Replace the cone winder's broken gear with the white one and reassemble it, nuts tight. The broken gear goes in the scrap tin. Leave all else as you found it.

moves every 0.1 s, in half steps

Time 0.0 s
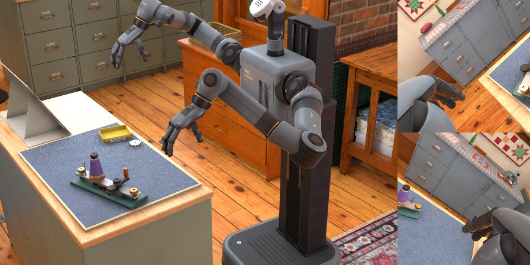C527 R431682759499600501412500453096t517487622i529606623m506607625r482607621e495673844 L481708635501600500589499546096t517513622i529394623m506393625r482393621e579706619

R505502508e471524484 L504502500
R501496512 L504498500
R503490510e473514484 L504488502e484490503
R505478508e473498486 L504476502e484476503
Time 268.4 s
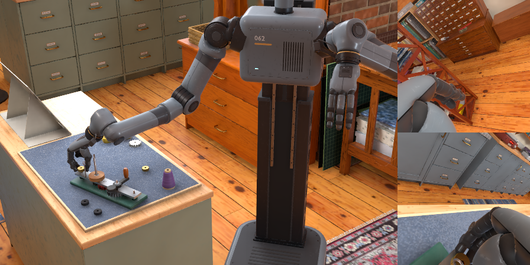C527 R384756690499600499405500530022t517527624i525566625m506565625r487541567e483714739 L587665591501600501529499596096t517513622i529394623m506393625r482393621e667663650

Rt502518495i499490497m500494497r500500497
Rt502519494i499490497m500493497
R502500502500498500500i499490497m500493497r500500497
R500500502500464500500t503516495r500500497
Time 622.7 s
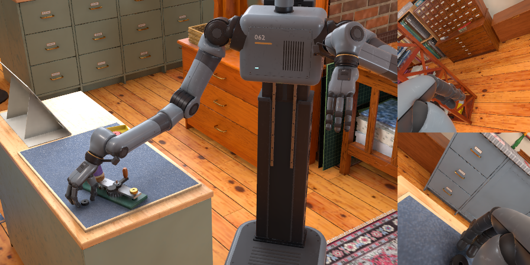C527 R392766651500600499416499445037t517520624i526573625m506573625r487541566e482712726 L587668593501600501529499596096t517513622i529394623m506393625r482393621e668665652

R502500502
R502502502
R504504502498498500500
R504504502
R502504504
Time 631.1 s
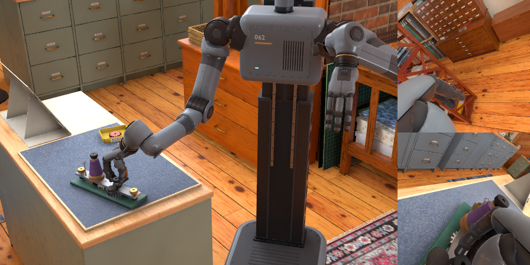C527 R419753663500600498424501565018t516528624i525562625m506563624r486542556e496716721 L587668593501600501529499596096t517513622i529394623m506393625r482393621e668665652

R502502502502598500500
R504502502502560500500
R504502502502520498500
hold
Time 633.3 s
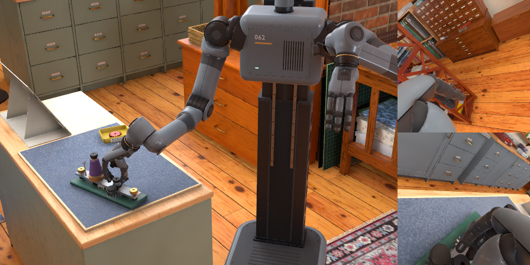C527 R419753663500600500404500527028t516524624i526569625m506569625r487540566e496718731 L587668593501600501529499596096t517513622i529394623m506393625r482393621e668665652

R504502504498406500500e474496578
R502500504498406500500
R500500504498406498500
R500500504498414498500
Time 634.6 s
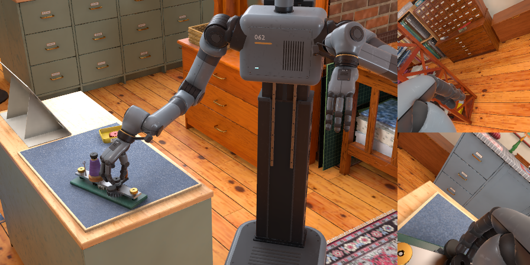C527 R420752663500600499417499445021t517527624i525565625m506565625r487540566e488714757 L587668593501600501529499596096t517513622i529394623m506393625r482393621e668665652

Rt501507498i500494499m500497499r500500498
R500500502500508500500t501509498r500500497
R500502502500548500500m500497499r500500497
R500502502500592500500t501509498i500494498m500496499r500500497e528526401
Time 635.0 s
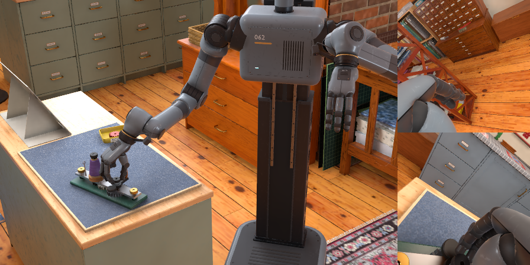C527 R419753663500600499409500458020t517528623i525564625m506564624r487540564e491716753 L587668593501600501529499596096t517513622i529394623m506393625r482393621e668665652

R502502502500612500500t501511497r500500497
R500502502502618500500t501512497i499493498r500500497
R500502502502618500500t502513496m500496498r500500497e501488356
R500500502502616502500t502513497
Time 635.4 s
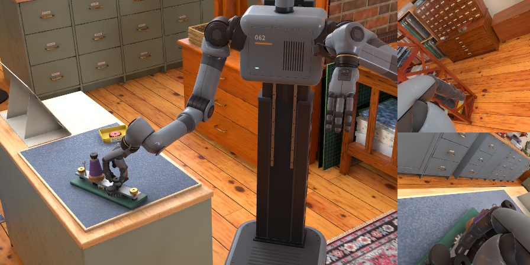C527 R419753663500600498415501552019t516528623i525563624m506563624r487540559e496718729 L587668593501600501529499596096t517513622i529394623m506393625r482393621e668665652

R500500502502616502500r500501498
R502500502502608500500m500496499r500501498
R504500502502568500500
R502500502502524500500t502510498i500495499m500497499
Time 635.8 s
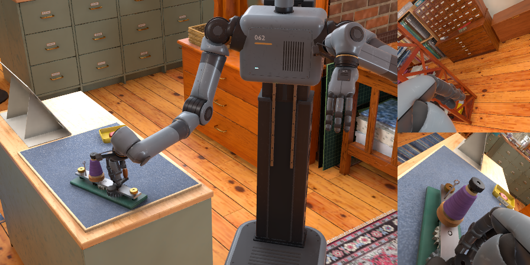C527 R419753663500600499462501593019t516529623i525564625m506564624r487541557e494711708 L587668593501600501529499596096t517513622i529394623m506393625r482393621e668665652

R502500504t501503499i500498499m500498499r500500501
R502500504500492500500t500499500i500499500m500500499
R502502504500450500500t500498500i500501500m500501500
R502500502500406500500t500498500i500502500m500502500e504530574
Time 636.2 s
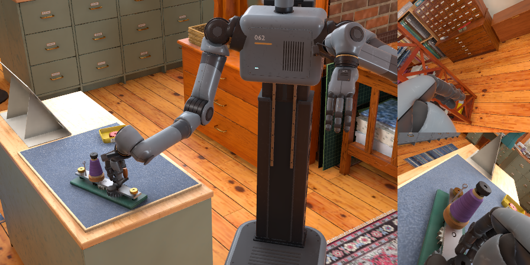C527 R419753663500600499440501580022t516526623i525565625m506565624r487541558e495713711 L587668593501600501529499596096t517513622i529394623m506393625r482393621e668665652

R502500504498388500500t500497500i500502500m500503500
R502502504498386500500
R504502504498386500500m500501500e484508602
R502502504498384500500t501504500i500498500m500499501r500499508
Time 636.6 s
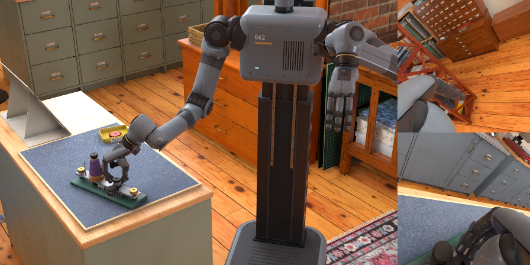C527 R419753663500600500401500515026t516524623i525566625m506568624r487541558e496718737 L587668593501600501529499596096t517513622i529394623m506393625r482393621e668665652

R502502504498384498500t501505500m500497501
R502500504498392498500t501502500m500501501
R500498504498434500500t501504499i500496499m500499499r500500502
Rt501509498i500494498m500497498r500500498
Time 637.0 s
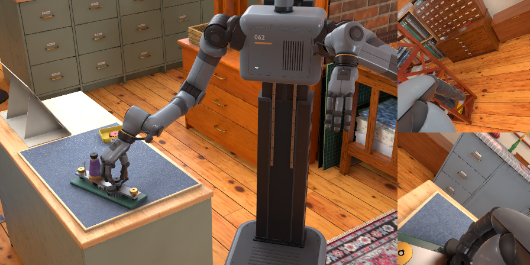C527 R420753663499600500417500444022t517528623i525565625m506567624r487540566e489714756 L587668593501600501529499596096t517513622i529394623m506393625r482393621e668665652

Rt501512497i499492498m500495498r500500497
R500500502498508500500t501509498i500494498m500497499
R500500502498548500500r500500497e510516443
R500500502500594498500r500500497
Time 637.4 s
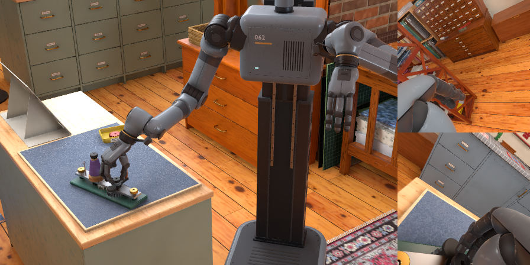C527 R420753663500600499406500467019t517529623i525565624m506565623r487540562e491716753 L587668593501600501529499596096t517513622i529394623m506393625r482393621e668665652

R500500502500614500500
R500500500502616502500t501510498i499494499r500500497
R500500500502616502500t501511497i499493498m500497499e499484358
R500500502502618500500t502512497r500501497
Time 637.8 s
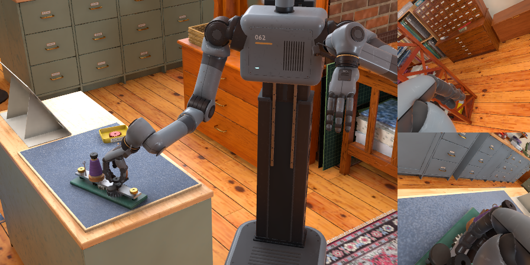C527 R419753663500600498414501552019t515529623i525564624m506565623r487540559e497718729 L587668593501600501529499596096t517513622i529394623m506393625r482393621e668665652

R498500504502616500500t503513497i499492498m500496499
R500500502502610500500i499493499
R502498502502570500500r500501499
R504498502502526500500t502510498i500495499m500497500
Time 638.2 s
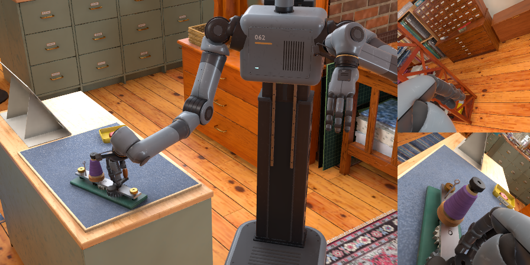C527 R419753663500600498462502593019t516529623i525564625m506565624r487542557e494710707 L587668593501600501529499596096t517513622i529394623m506393625r482393621e668665652

R502500504t501502499i500497499m500498499
R502500504500492500500t500499500i500499499m500500499r500499501
R502500504500450500500t500498500i500501499m500501499
R502500502500406500500t500498500i500502500m500502500e504534576
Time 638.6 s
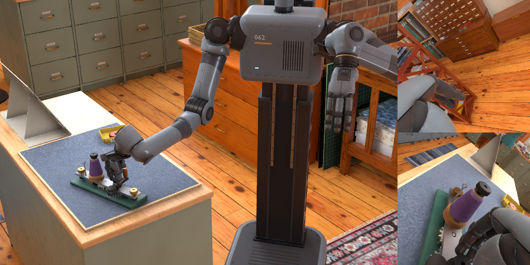C527 R419753663500600499448501586022t516527623i525565625m506565623r487541558e495712711 L587668593501600501529499596096t517513622i529394623m506393625r482393621e668665652

R502502504498388500500i500502500m500502500
R502502506498384500500t500498500m500502500
R502502504498384500500m500501500
R502502504498384500500t501504500i500498500m500499501r500499509e472494601
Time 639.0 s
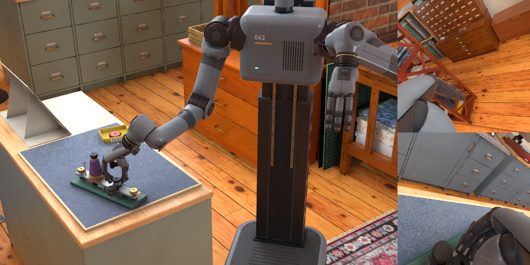C527 R419753663500600500400500505026t516525623i525567625m506568623r487541558e496719736 L587668593501600501529499596096t517513622i529394623m506393625r482393621e668665652

R502500504498384500500t501505500m500497501
R502500504498392500500m500497501
R500500504498434500500m500501500
R500500504498478498500t500507498i500496499m500499499r500501498
